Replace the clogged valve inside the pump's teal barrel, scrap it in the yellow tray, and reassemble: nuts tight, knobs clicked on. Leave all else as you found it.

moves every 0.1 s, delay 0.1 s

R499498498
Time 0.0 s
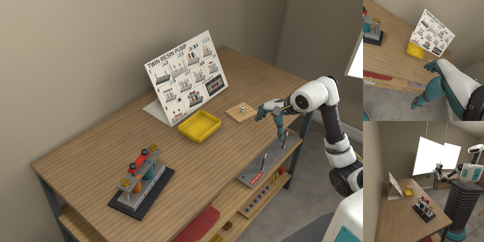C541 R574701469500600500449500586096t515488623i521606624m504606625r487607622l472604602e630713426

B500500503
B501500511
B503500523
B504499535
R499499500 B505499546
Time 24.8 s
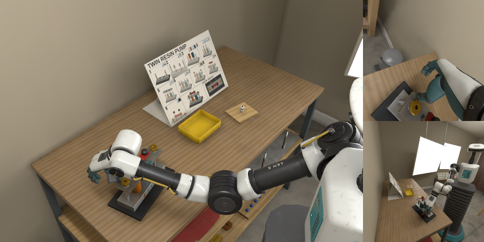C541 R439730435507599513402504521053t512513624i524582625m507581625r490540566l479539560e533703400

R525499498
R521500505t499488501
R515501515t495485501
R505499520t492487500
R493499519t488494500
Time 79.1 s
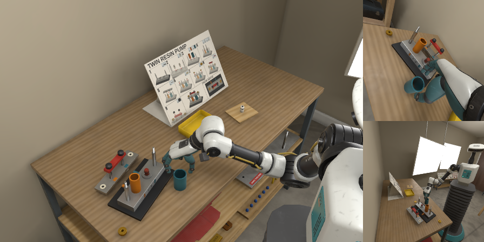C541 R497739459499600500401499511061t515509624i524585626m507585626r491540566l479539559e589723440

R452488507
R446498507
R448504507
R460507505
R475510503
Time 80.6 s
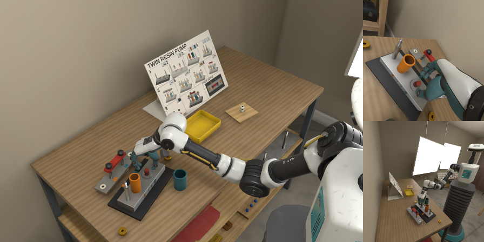C541 R468744463500600500401500511035t515522625i524573626m507571626r491540566l479539559e560719429

R501509499t500503500
R500508499t500502499i500496499m500497499
R500507499t500502500i500499500m500500499
R501504499
Ri500501500m500501500
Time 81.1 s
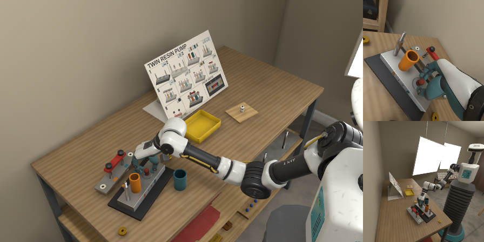C541 R468748463500600501401500511027t515525624i524568626m507568625r491540566l479539559e561719428

hold
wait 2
Rt500506500i500495500m500496501
hold
Rt500505500i500495500m500495500
Rt500505500i500495500m500494500
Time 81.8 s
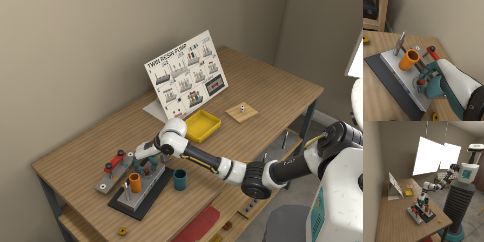C541 R468748463500600501401500511018t515531625i524563625m507564626r491540566l479539559e561720428

Rt500505500i500495500m500494500
Rt500505500i500495500m500494500
Rt500500499i500499500m500494500
Rt500505499i499498499m500498499
Rt501510497i499496498m499497497r500500497l500501498
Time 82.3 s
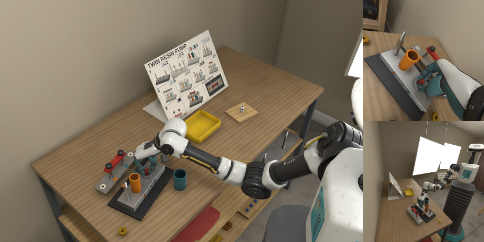C541 R468748463500600501401500511012t515532625i524560626m507558627r491540566l479539559e561720428

Rt501509498i499497499m499499498l500500497
R500494498t500506498i500497499r500500497
R500486498r500500497l500500498
R500475499
R501466499r499501498l500501498
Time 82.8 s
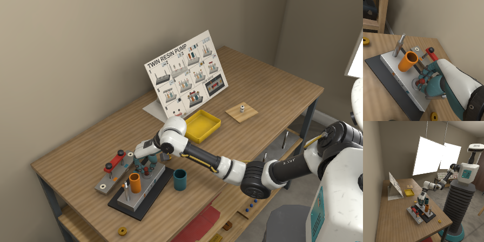C541 R468745463500600501401500511010t515534624i524560625m506559625r491540562l479539556e561719428

R501456500t501506498m500497499
R502445501r500501498l500501499
R510449512t501507498i499496499l500501499
R523466529r500501498
R534486543l500501499
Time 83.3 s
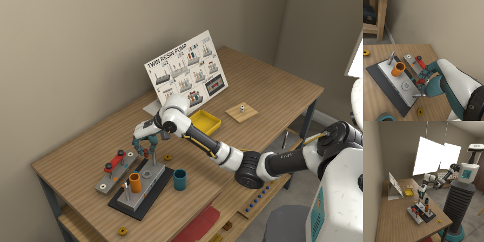C541 R471722468500600501401500511010t515534624i524560626m506559625r490541559l478541554e559713438

R539494550
R540497551r500501499
R539498550499501500500l501500499
R538498549
R538498549
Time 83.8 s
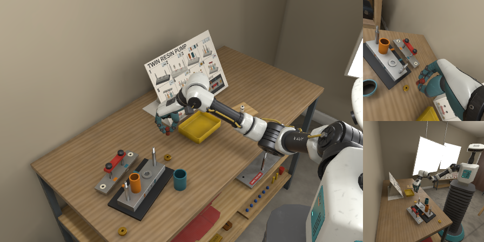C541 R489721492500600500401500512010t515534624i524560626m506559625r490542558l478541552e578705459

R539497550
R538497550
R538498550
R538498550500501500500
R534507544
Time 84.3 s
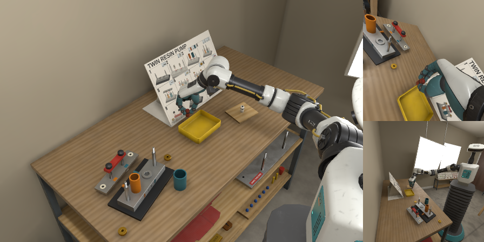C541 R510721522500600500401500512010t515534624i524560626m506559625r490542558l479541552e600682476

R527523533501501500500
R517540520
R507550508
R501549500
R499537498
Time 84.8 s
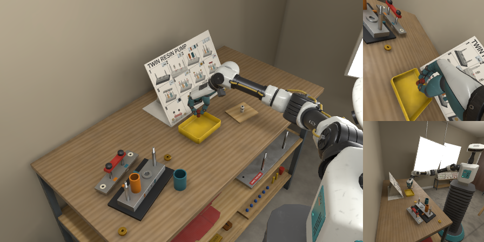C541 R517741532500600500401500513010t515534624i524560626m506559625r490542558l479541552e597688473

R500520498
R501507498
Rt502507498i499495498
hold
hold
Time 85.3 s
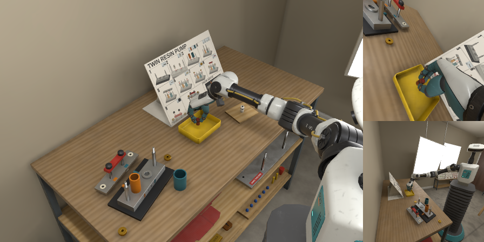C541 R517747532500600500401500513010t515535624i524560625m506558625r490542558l479541552e595691471

hold
R500498498
hold
R500497497
R500497498
hold
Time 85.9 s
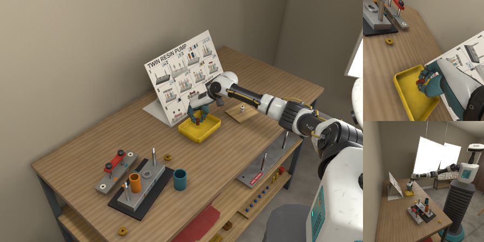C541 R517747532500600500401500513010t515535624i524560625m506558625r490542558l479541552e595691471

hold
R500498498
R500499498
R501505498
R501512499
R501518499
R501519499
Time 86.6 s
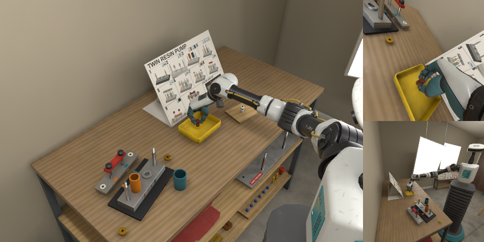C541 R517749532500600500401500513010t515535624i524560625m506558625r490542558l479541552e594693471

R501516499
R501511499
R501505498
hold
Rt500507498i498494498
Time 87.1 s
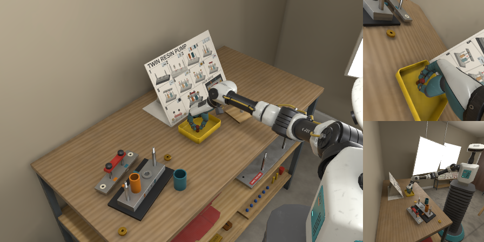C541 R517757532500600500401500513009t515535624i524560625m506558625r490542558l479541552e590696469

hold
hold
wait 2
R501497499
hold
hold
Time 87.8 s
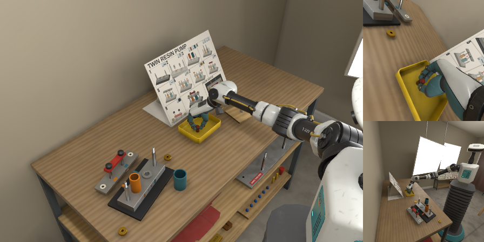C541 R517757532500600500401500513009t515535624i523560625m506558625r490542558l479541552e590695469

hold
Rt501503499i500497499m500499499
Rt499500500i500499500m500499500
Rt500498500i500502500m500502500
Rt500496500i500505500m500505500
Rt501492500i500509500m500510500r500500502l500499502
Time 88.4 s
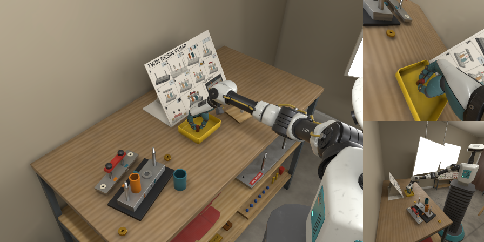C541 R517757532500600500401500513014t514532624i524562625m506560625r490542558l479541552e590695469

Ri500507500r500500503
Rr500498506l500498505
Rt500499500
R501493498r500500502l500499504
R501484498i500499500r500500502
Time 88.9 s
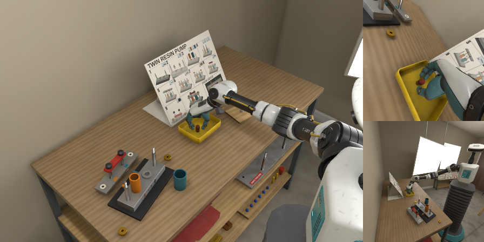C541 R517757532500600500401500513028t515525624i524569625m506569625r490541564l478539558e590695469

R502475500
R505471504500502500500l501500501
R511473514500506500500r500499501
R520482527499510500500m501500500
R523491531499511500500
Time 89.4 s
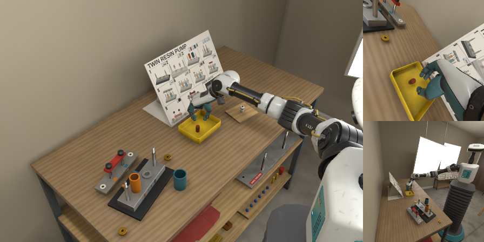C541 R520746537500600501402500518028t515525624i524568625m506569625r490540565l479539559e595691472

R519495525500510500500
R511496514501506500500
R505496505501503500500
hold
R501498497
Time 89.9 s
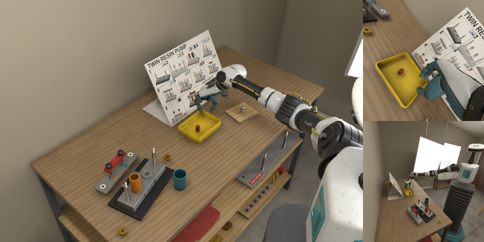C541 R526745547500600500405500530028t515525624i524568625m507569625r490540566l479539559e592687473

hold
hold
B500499499
B498495489
B494488472
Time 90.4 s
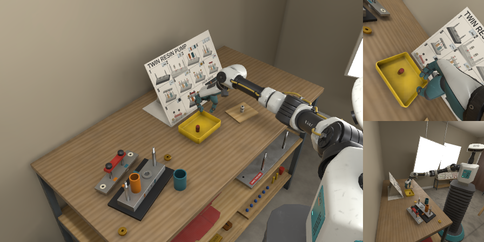C541 R528745547500600500405500531028t515525624i524568625m507569625r490540566l479539559e594687474

B490480455
B488477448
B488478452
B491484465
hold
